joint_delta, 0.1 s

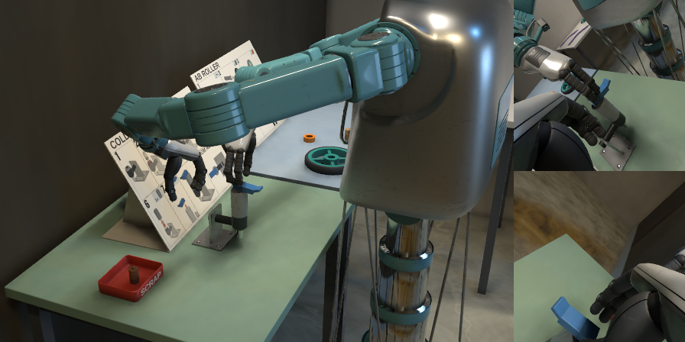R joints 62 5 -80 85 71 -58 -19, 363 131 189, 0 0 -100, -5 100 0, 32, tips 14 23 124, 21 70 125, 4 70 125. L joints 80 55 -96 82 124 -70 -92, 424 278 207, 0 0 -100, 30 96 0, 51, tips 15 -14 124, 21 -80 125, 4 -80 125. Torso joints 479. Base. Camera -300 1354 886, 41 -80 -44, -89 -45 -1

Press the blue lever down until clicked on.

R498529505523507497492501t500500500i500500500m500500500 L500500500500500500500501t500500500i500500501m500501500 B500500500
